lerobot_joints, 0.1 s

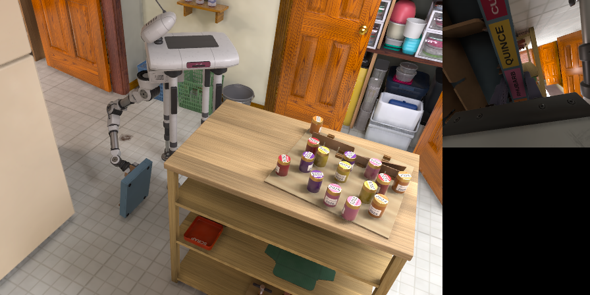R joints 43 57 -141 102 142 -48 -119, 321 261 206, -73 65 -20, -67 -74 4, 34. Torso joints 203. Base. Camera 354 2025 1783, -23 -76 -60, -97 24 6
{"j1.pos": 42.6, "j2.pos": 56.9, "j3.pos": -140.6, "j4.pos": 101.8, "j5.pos": 141.6, "j6.pos": -48.0, "j7.pos": -119.5, "grip.pos": 31, "t1.pos": 202.7, "forward.pos": 0.0, "left.pos": 0.0, "turn_left.pos": 0.0}

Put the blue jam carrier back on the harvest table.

{"j1.pos": 41.7, "j2.pos": 64.9, "j3.pos": -136.6, "j4.pos": 112.6, "j5.pos": 133.7, "j6.pos": -41.4, "j7.pos": -107.9, "grip.pos": 0, "t1.pos": 202.9, "forward.pos": -0.1, "left.pos": 0.0, "turn_left.pos": 0.0}
